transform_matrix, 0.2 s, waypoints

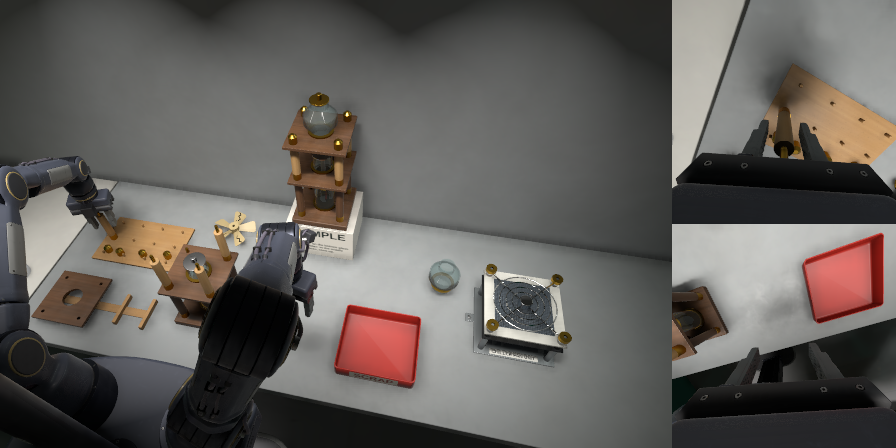R 328 -259 1051, 0 0 -100, -21 -98 0, 70. L 578 428 881, 0 1 -100, 40 -92 0, 43. Base. Camera -116 -468 1887, 63 15 -77, 21 -98 -2
right matrix: 0.978 -0.210 0.002 0.328 -0.210 -0.978 -0.001 -0.259 0.002 0.001 -1.000 1.051; gripper: 0.070
left matrix: 0.917 0.398 0.003 0.578 0.398 -0.917 0.006 0.428 0.005 -0.005 -1.000 0.881; gripper: 0.043
base: 0.000 0.000 0.000

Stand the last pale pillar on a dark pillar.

right matrix: 0.978 -0.210 0.002 0.328 -0.210 -0.978 0.000 -0.259 0.002 0.000 -1.000 1.051
left matrix: 0.917 0.398 0.002 0.579 0.398 -0.917 0.006 0.428 0.004 -0.005 -1.000 0.881; gripper: 0.003
